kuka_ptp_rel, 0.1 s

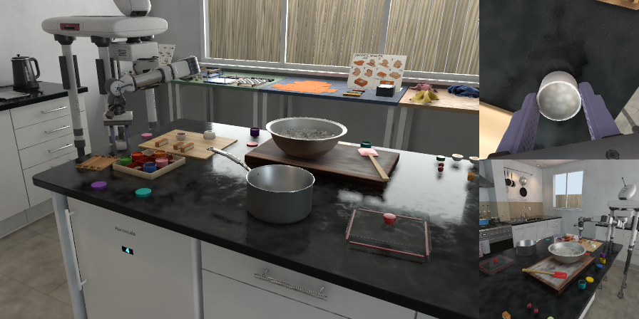R joints 11 105 95 104 76 81 -61, 461 -445 39, 0 0 -100, -79 -61 1, 42. Torso joints 654. Base. Camera 1641 -1589 557, -45 82 -36, 88 48 0

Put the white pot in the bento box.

PTP_REL {A1 -0.07, A2 0.88, A3 -1.10, A4 -1.13, A5 -1.26, A6 1.18, A7 0.50}
GRIP(37.3)
